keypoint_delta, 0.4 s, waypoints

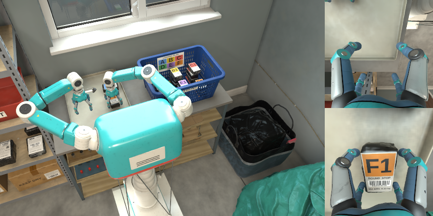R -343 1415 1332, 1 100 1, 91 -1 -41, 108, tips 0 -61 124, 61 0 123, 0 61 123, -61 0 124. L -482 1243 1126, -1 100 0, 92 1 -40, 100, tips 0 57 123, 57 0 123, 0 -57 123, -57 0 123. Base. Camera 1447, 0 75 67, 100 0 0

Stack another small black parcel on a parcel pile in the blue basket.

R500500500519499492481500509t500505501i484500501m500483501r515500501 L500500500t500500500i500500500m500500500r500500500
